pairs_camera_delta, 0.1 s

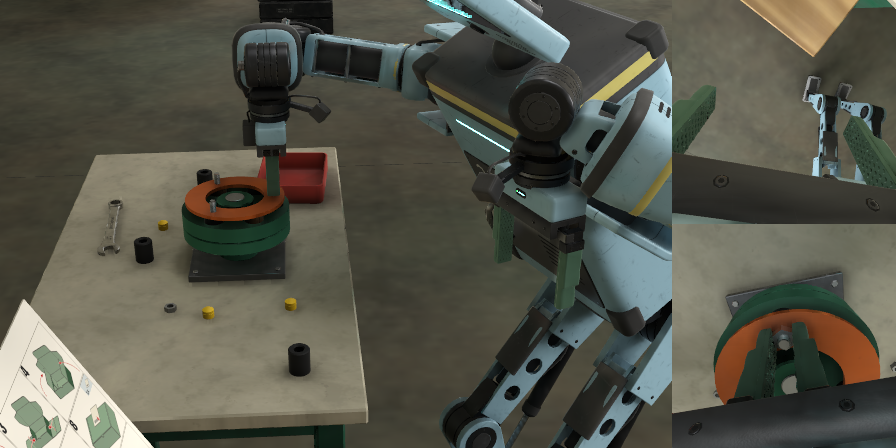R -104 -64 1686, 2 90 44, 7 44 -90, 16. L 226 57 1164, 1 90 44, -43 -39 82, 110. Base. Camera 817, -2 -90 -44

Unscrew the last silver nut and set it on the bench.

R: position x=+0 y=+0 z=+0 rotation rx=-0.5 ry=-25.1 rz=-12.3 grip=-8 | L: position x=+0 y=+0 z=+0 | base forward=+0 left=+0 turn_left=+0.0
